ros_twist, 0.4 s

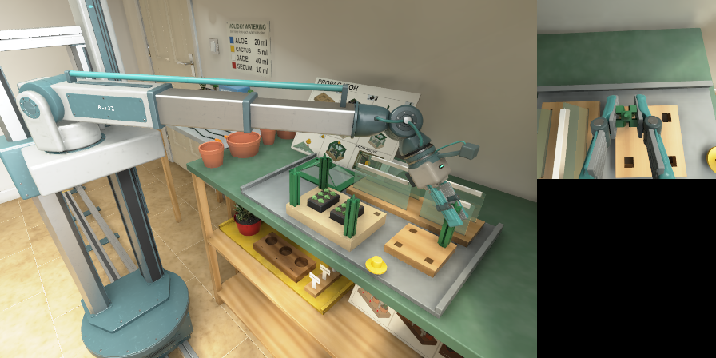R 916 522 937, 67 1 -75, 1 -100 0, 19. Base. Camera 1058 -111 1343, -67 56 -49, 66 75 -4

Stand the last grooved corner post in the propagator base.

twist: {linear: {x: 0.000, y: 0.000, z: 0.023}, angular: {x: 0.00, y: 0.00, z: 0.00}}
gripper: {position: 0.000}
cmd_vel: {linear: {x: 0.000, y: 0.000}, angular: {z: 0.000}}
